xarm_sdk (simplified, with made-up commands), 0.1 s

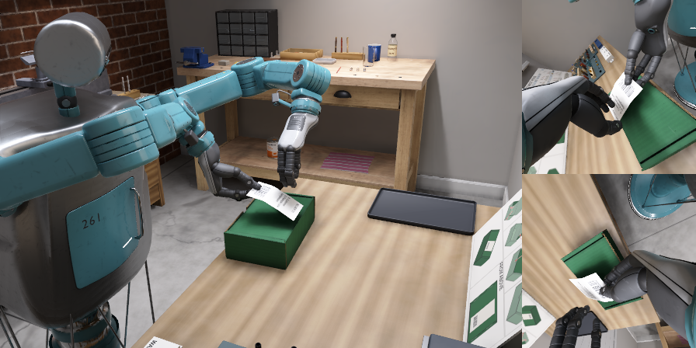R 430 173 131, 90 32 -28, -27 -8 -96, 0, tips 16 41 124, 21 52 126, 4 52 125. L 496 225 147, 2 0 -100, -8 100 0, 29, tips 15 -25 124, 21 -69 125, 4 -69 125. Base. Camera 860 -633 563, -42 82 -40, 90 44 -4
right.set_servo_cartesian([429.9, 172.9, 130.6, -106.6, 1.1, -70.7])
right.set_gripper_position(0)
right.move_thumb(15.6, 41.2, 124.1)
right.move_index(21.1, 51.7, 125.6)
right.move_middle(4.3, 52.5, 124.8)
left.set_servo_cartesian([496.3, 225.1, 147.2, -179.9, 1.0, -175.2])
left.set_gripper_position(260)
left.move_thumb(15.1, -24.8, 124.2)
left.move_index(21.3, -69.0, 125.2)
left.move_middle(4.2, -69.3, 125.1)
base.move(0.0, 0.0, 0.0)

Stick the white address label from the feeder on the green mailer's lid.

right.set_servo_cartesian([427.0, 174.1, 125.3, -107.5, 1.7, -71.2])
right.set_gripper_position(4)
right.move_thumb(16.6, 54.3, 119.2)
right.move_index(20.3, 43.3, 122.3)
right.move_middle(4.5, 48.6, 123.1)
left.set_servo_cartesian([499.5, 191.9, 131.2, -179.7, 1.0, -175.2])
left.set_gripper_position(262)
left.move_thumb(15.2, -24.6, 124.2)
left.move_index(21.6, -69.2, 125.4)
left.move_middle(4.2, -69.3, 124.4)
base.move(0.1, 0.0, 0.0)
